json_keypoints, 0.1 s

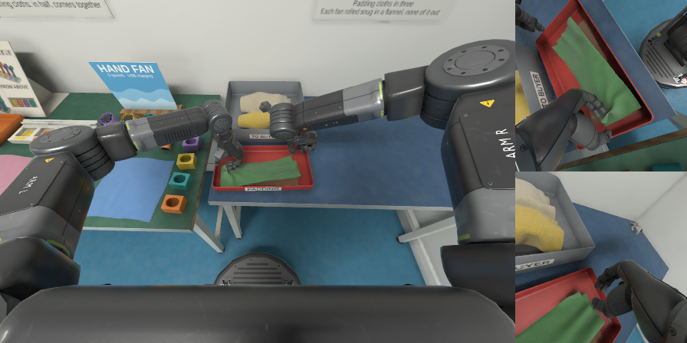R 501 -140 873, 0 0 -100, 58 -82 0, 17, tips 15 31 124, 23 63 126, 7 62 126, -10 40 66, -22 39 59. L 472 124 823, -1 52 -85, -13 85 52, 31, tips 15 -24 124, 24 -70 125, 6 -70 125, -10 -40 66, -21 -39 59. Base. Head 0 55. Camera 82 0 1378, 54 0 -84, 0 -100 0
{"right": {"points": [501.0, -140.2, 992.5, 490.2, -125.5, 872.5, 511.2, -155.4, 872.5], "thumb": [14.9, 30.9, 124.4], "index": [23.4, 62.8, 125.7], "middle": [6.7, 62.1, 125.7], "ring": [-10.1, 40.1, 66.2], "little": [-21.7, 38.9, 59.4]}, "left": {"points": [472.5, 61.4, 925.1, 468.3, 145.6, 836.0, 475.1, 102.4, 809.5], "thumb": [15.3, -23.8, 124.0], "index": [23.6, -69.9, 124.9], "middle": [6.0, -69.9, 124.9], "ring": [-10.0, -40.0, 66.3], "little": [-21.1, -39.2, 59.4]}, "base": [0.0, 0.0, 0.000], "head": [0.001, 0.960]}

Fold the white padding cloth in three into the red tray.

{"right": {"points": [497.0, -142.3, 1003.5, 484.4, -129.0, 883.5, 508.7, -156.3, 883.5], "thumb": [14.9, 30.7, 124.4], "index": [23.4, 62.7, 125.7], "middle": [6.4, 62.3, 125.9], "ring": [-10.1, 40.3, 65.7], "little": [-21.5, 38.9, 59.5]}, "left": {"points": [472.4, 74.0, 924.1, 468.1, 158.9, 835.6, 474.8, 115.8, 808.8], "thumb": [15.3, -23.2, 124.1], "index": [23.7, -70.1, 124.9], "middle": [6.3, -70.5, 125.0], "ring": [-10.2, -40.2, 65.6], "little": [-20.8, -39.2, 59.6]}, "base": [0.0, -0.2, 0.000], "head": [0.001, 0.957]}
